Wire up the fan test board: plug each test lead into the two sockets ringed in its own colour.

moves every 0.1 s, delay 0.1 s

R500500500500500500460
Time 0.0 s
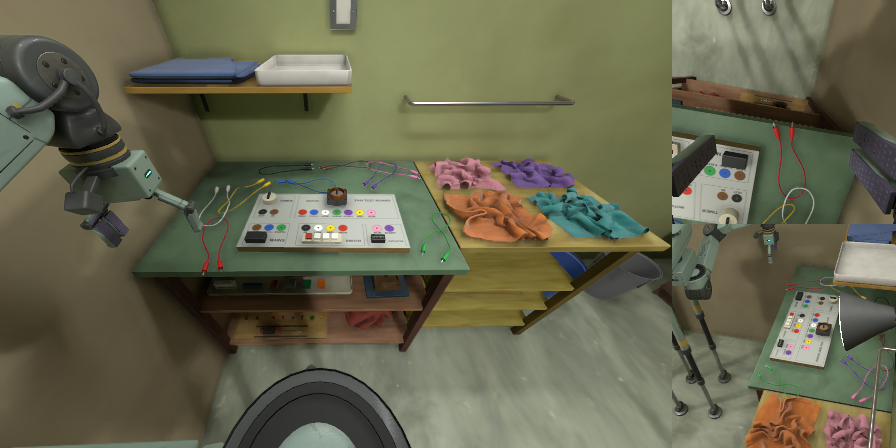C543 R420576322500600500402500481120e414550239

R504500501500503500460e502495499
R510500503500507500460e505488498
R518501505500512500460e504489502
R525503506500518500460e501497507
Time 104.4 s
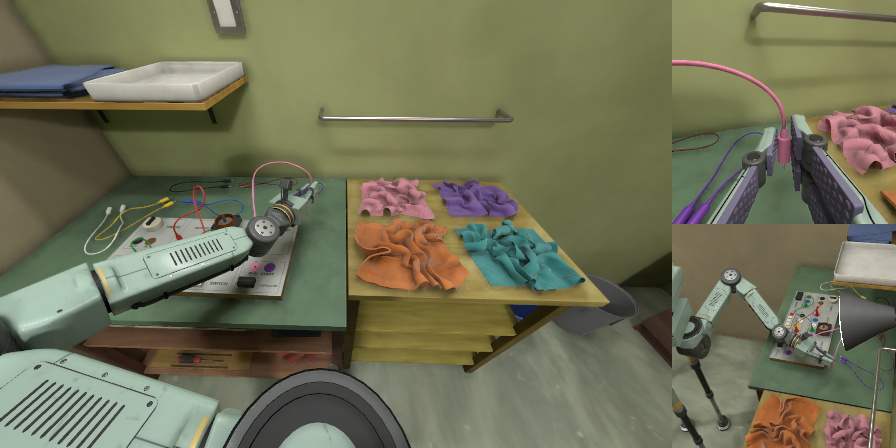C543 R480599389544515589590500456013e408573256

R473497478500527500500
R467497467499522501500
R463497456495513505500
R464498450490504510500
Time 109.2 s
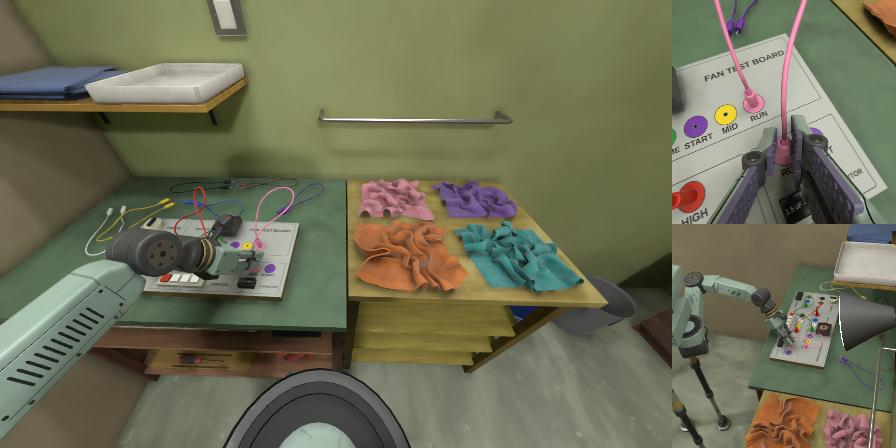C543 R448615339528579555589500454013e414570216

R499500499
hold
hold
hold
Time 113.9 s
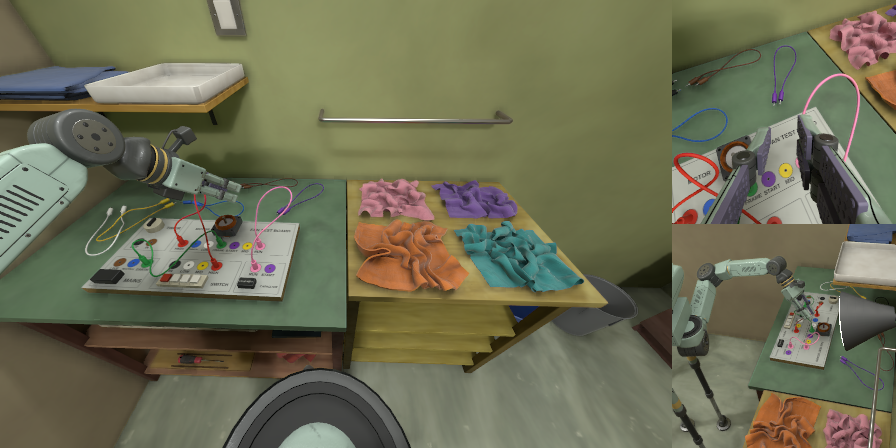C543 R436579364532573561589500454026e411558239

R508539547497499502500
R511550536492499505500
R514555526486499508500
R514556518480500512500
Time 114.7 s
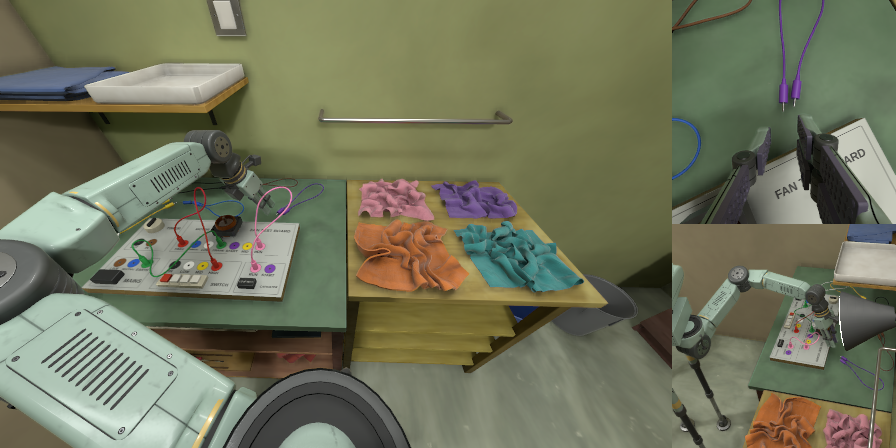C543 R444614389517593531589499453026e418555281

R502515504495500503500
R501508502
R500503501
hold
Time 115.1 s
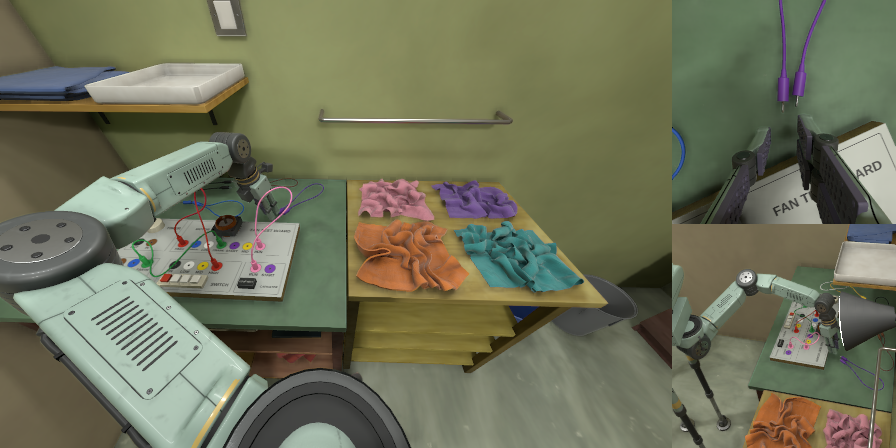C543 R445621392511597521589500454026e422555290

hold
R500500500499500501494
R501499502496501502500
R502498504493502504500
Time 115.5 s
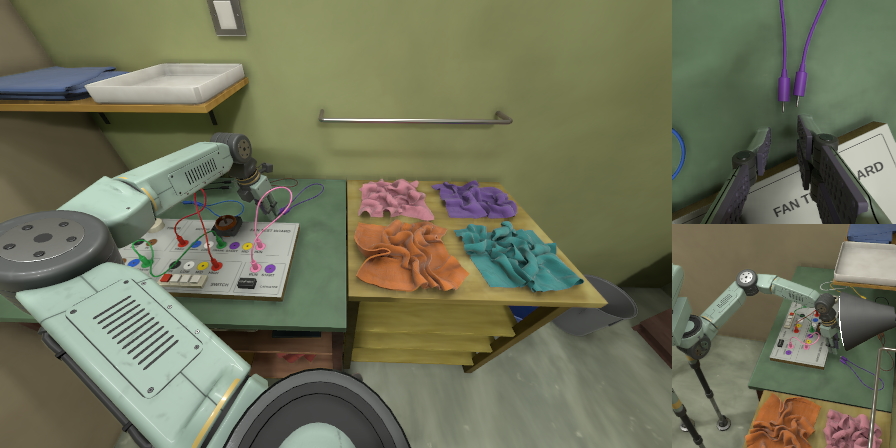C543 R445621392510598519588500453022e423555291

R501500504493501504500
R501503502495500503500
R499506501496500502500
R500506501496501502500
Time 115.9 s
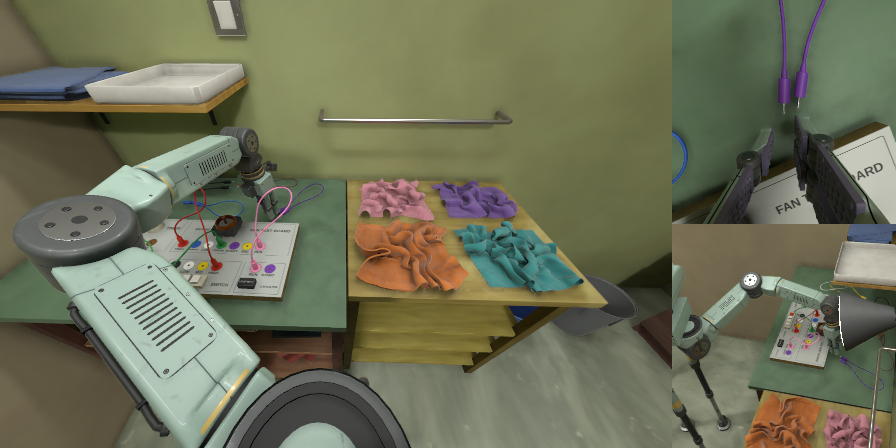C543 R446622393506599512588500452020e427554296

R500506501496500502500
R501506501497500502500
R501506501497500502500
R501506501497500502500
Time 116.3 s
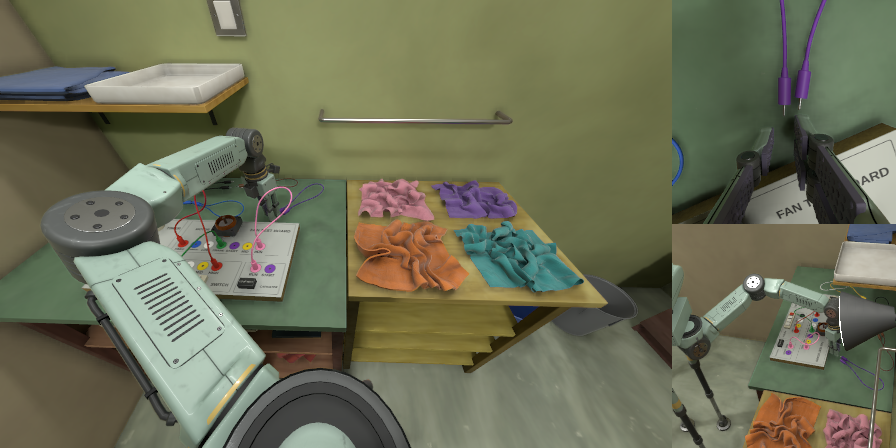C543 R446624393503600506588500452020e430556301

R502505503497500502500
R501504503498500502500
R502504503498500502500
R502504503498500501500
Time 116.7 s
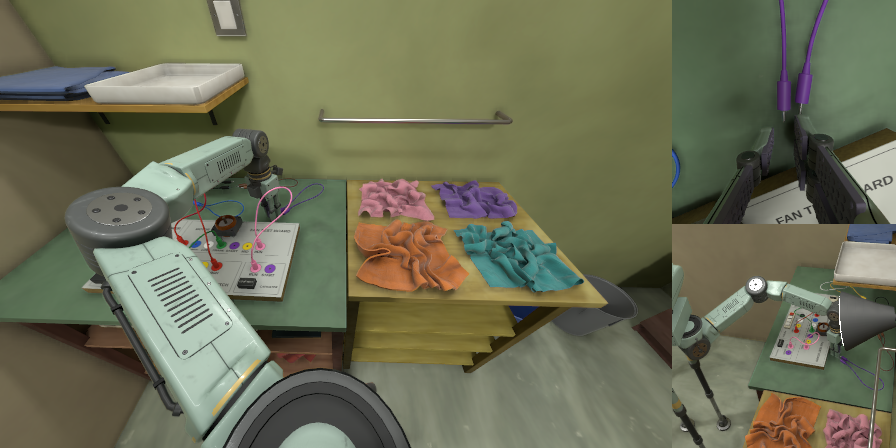C543 R446626394501600503588500452020e432556303

R502504504498500501500
R503503505498500501500
R503502505
R503502505
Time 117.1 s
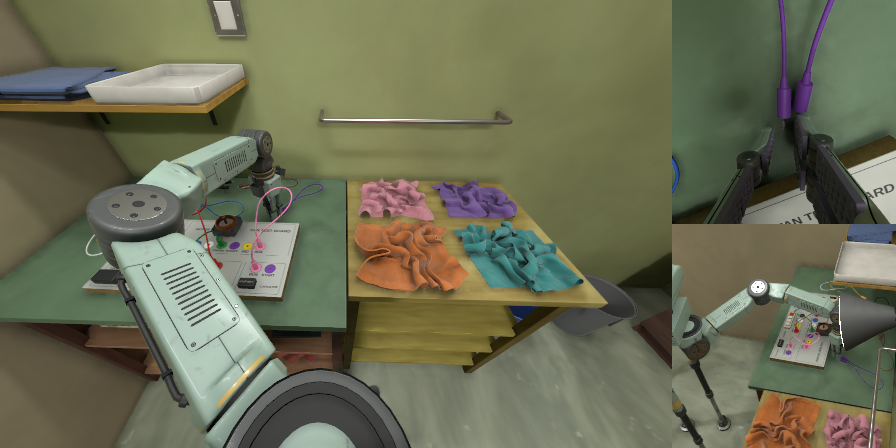C543 R447627396500600500588500452020e434557307

R503502506
R504502506
R504502506
R504502506
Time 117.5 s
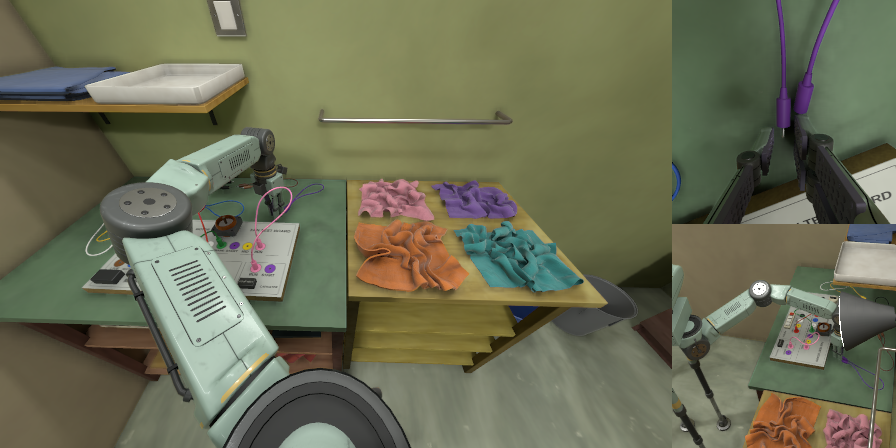C543 R449627398500600500588500452020e436558309

R503502506
R503503506
R503503506
R504503506
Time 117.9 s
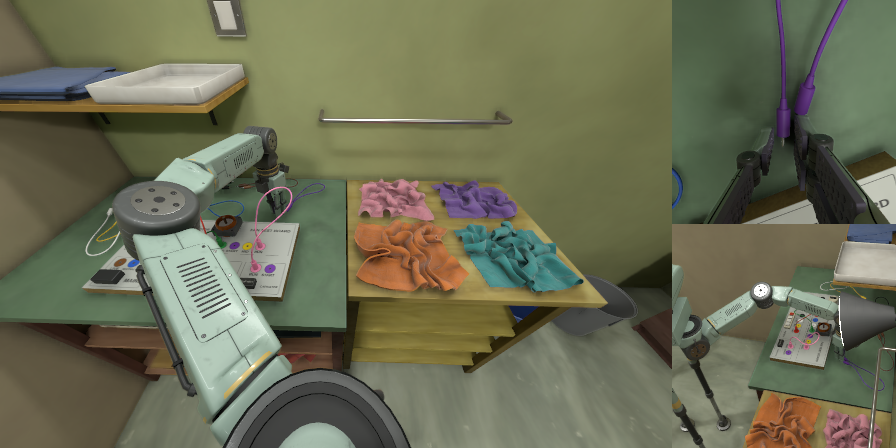C543 R450627400500600500588500452020e438559311

R504503506
R504503506
R500501500
R499502498
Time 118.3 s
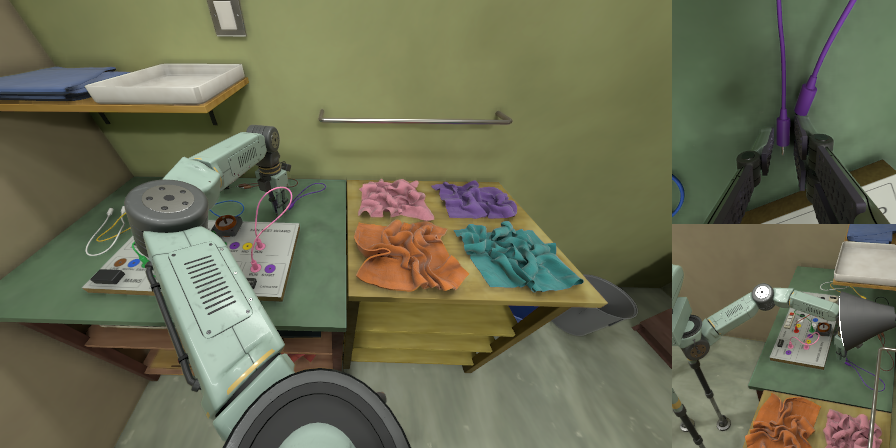C543 R451627402500600500588500452020e439559313

hold
hold
hold
hold
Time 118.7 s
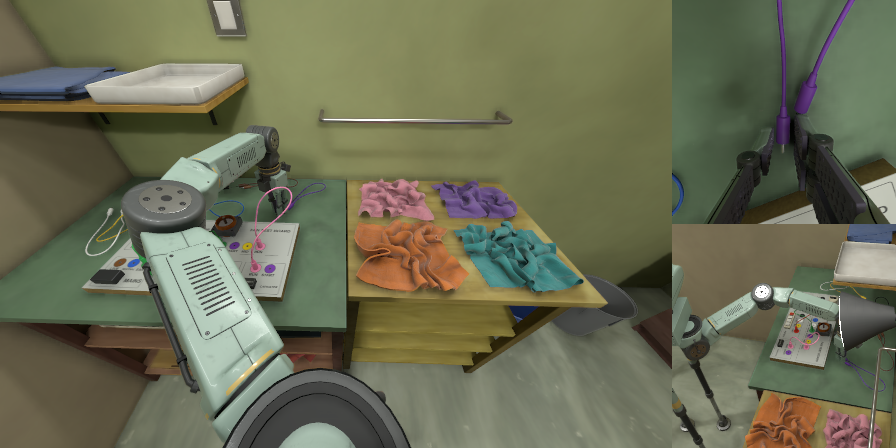C543 R450627402500600500588500452020e439559312

R500496500
R500490500
R500486500
R500487500
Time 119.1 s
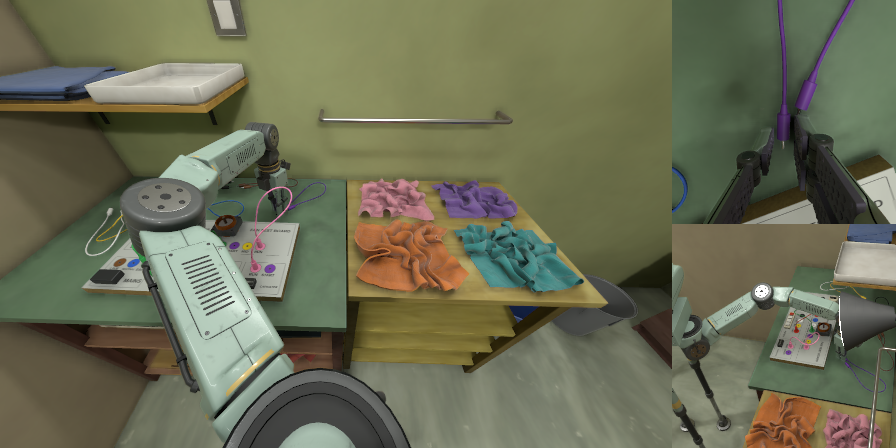C543 R451624402500600500588500452020e439558312

R500492500
hold
hold
hold
R505499502500504500506e503505502
